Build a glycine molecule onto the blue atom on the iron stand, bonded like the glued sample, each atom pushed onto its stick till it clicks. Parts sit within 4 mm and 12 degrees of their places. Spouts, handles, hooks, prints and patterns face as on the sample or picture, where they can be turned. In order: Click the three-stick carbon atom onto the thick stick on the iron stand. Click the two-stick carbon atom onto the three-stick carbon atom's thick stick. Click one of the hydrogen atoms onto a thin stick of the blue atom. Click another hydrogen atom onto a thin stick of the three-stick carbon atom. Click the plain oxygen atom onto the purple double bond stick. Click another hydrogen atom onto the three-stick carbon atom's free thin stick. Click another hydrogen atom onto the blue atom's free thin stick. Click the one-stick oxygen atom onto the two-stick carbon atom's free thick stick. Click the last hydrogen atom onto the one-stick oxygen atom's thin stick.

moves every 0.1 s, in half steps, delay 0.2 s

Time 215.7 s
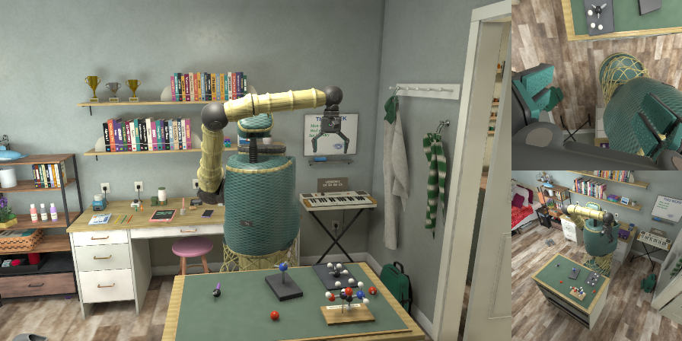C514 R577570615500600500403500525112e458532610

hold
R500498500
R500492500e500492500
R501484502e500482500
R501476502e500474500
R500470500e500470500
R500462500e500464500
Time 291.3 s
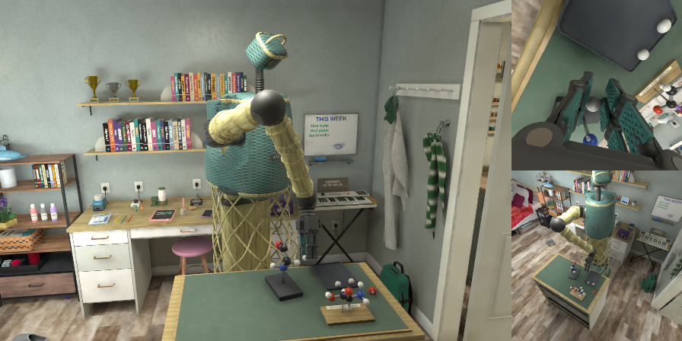C514 R548664566496585448549456425021e513518538

R457502479481486532500e557500532
R459504478483486531500e558504533
R466504480484488528500e553508531
R473502484485490526500e547512527
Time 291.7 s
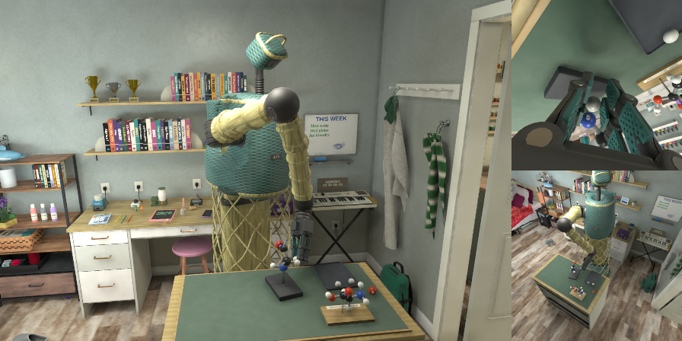C514 R539665562484575436566460436021e524517545

R483502487489492518500
R489502491493496511500
R495502497497498505500
hold
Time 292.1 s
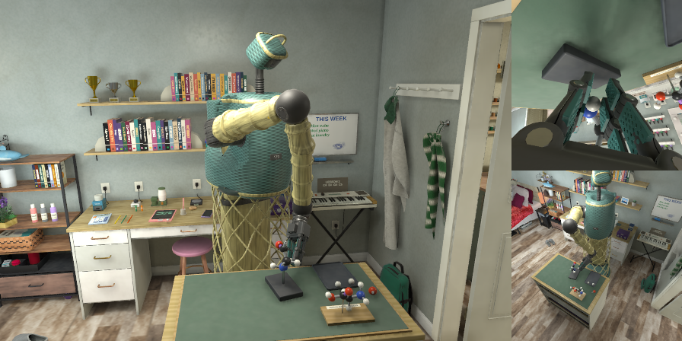C514 R535665559478567429575465443021e532519549

hold
R499500498498496501500
R499502496496494501500
R499502496
R496500495
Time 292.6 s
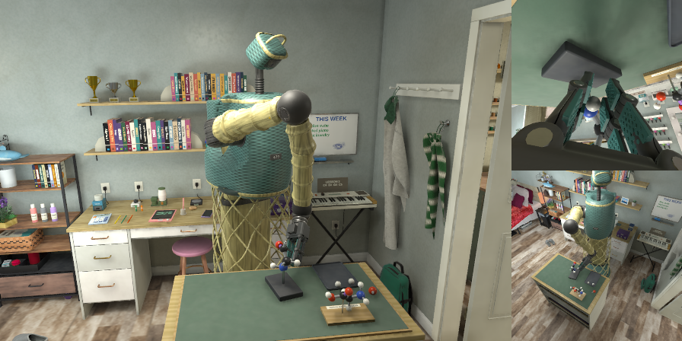C514 R534666558478566428576465445021e533520550

R494498494
R493500492
R495500491
R496500493
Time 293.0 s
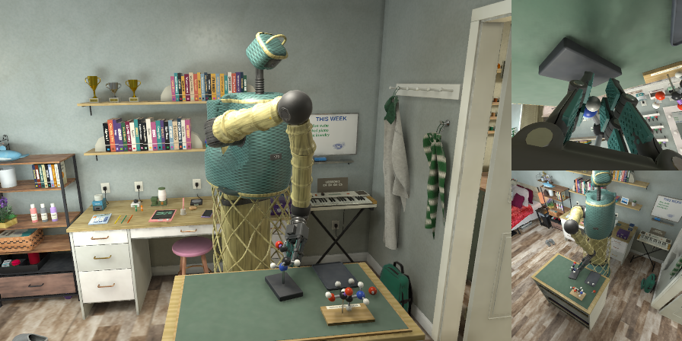C514 R533666557479566427577465446021e532520549

hold
hold
R496502493
R495502491500502500500
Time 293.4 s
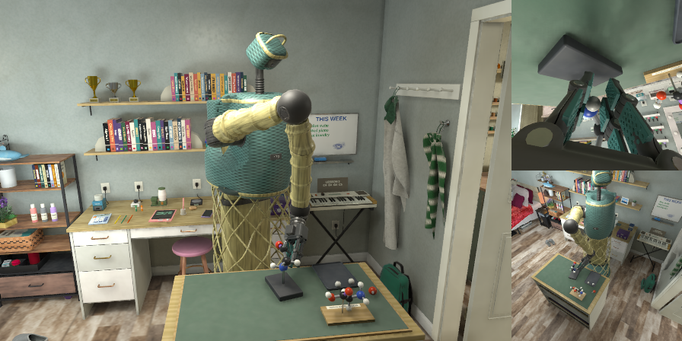C514 R533666556479566428577465446021e532519549

hold
hold
R499500496
R500500500498500501513
hold
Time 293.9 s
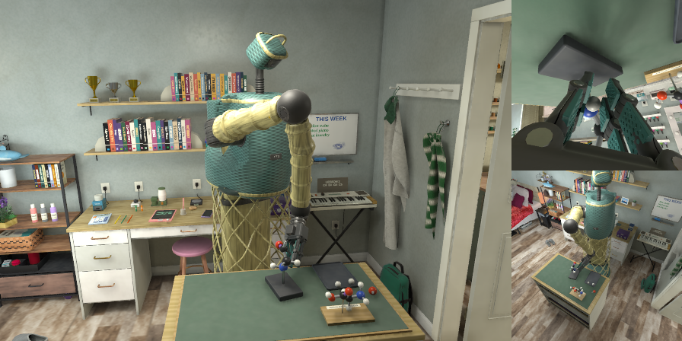C514 R533666556479566428576465446021e532519549

hold
hold
R501500502
hold
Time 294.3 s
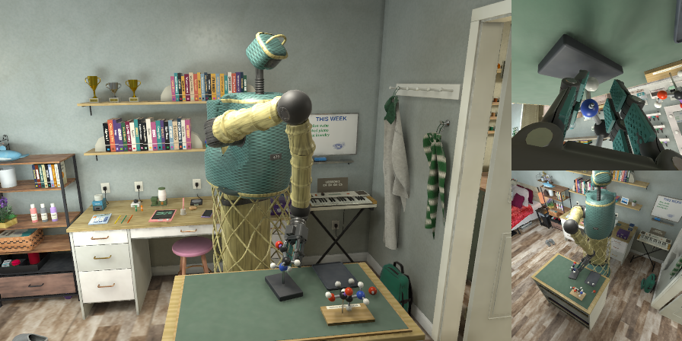C514 R533666556478565427576465446034e532520549

hold
hold
hold
hold
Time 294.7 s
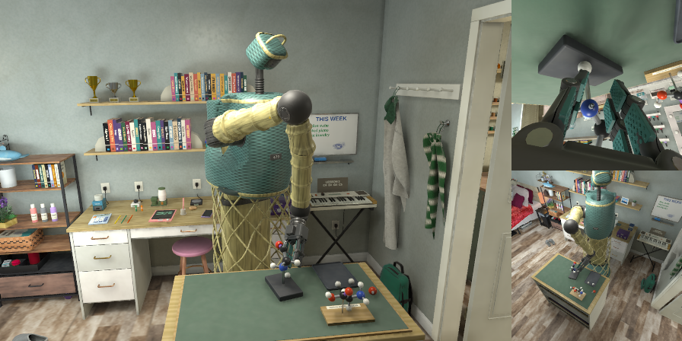C514 R533666556478565427576465446034e532520549

hold
hold
hold
R501498502501502502500
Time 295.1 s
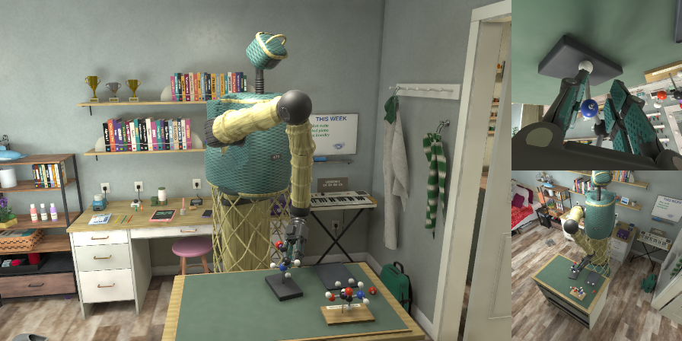C514 R533666556478565427576465446034e532520549

R503498503502506506500
R508500506501512510500
R511502509501516515500e513512506
R515502512500520519500e517518507
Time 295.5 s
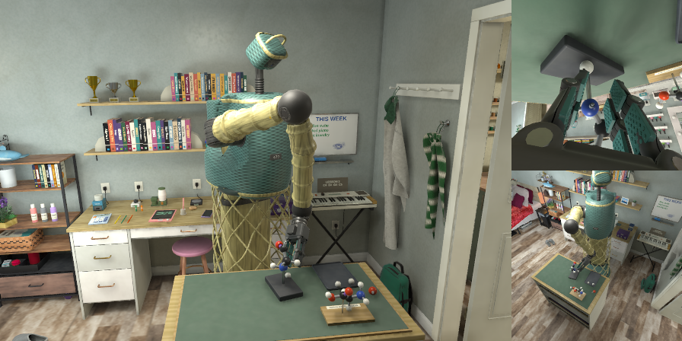C514 R534666557472565429575469442034e533520550

R516502509501524521500
R515504508501526523500
R509508503501524523500
R508510499501524523500
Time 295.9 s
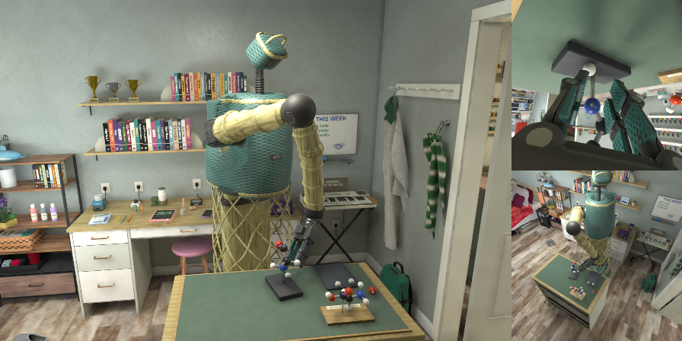C514 R537666559451560436568480429034e537524552

R503510497503526522500
R500510494503526520500
R497510491501524521495
R495508491500520519500
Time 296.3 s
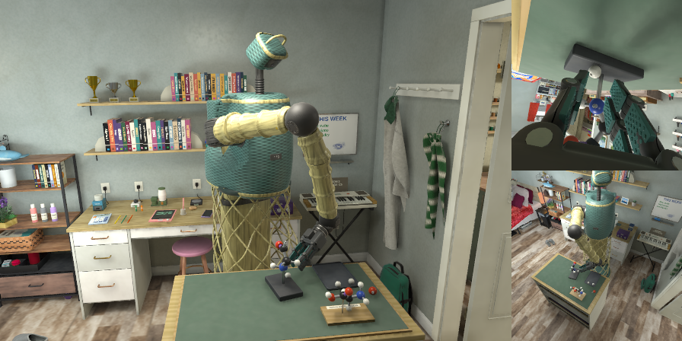C514 R538668559431551449555492417034e539532551

R494508494501518516500
R496504495500512513500
R497502497500508506500
hold
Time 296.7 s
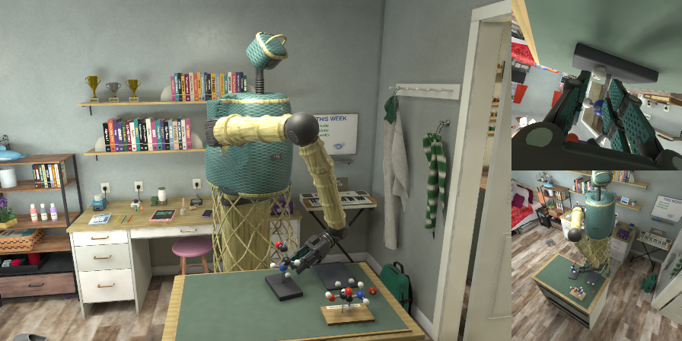C514 R537670557419542459544499410029e539539550

hold
hold
R493502498
R484506495
R475508489501500502500
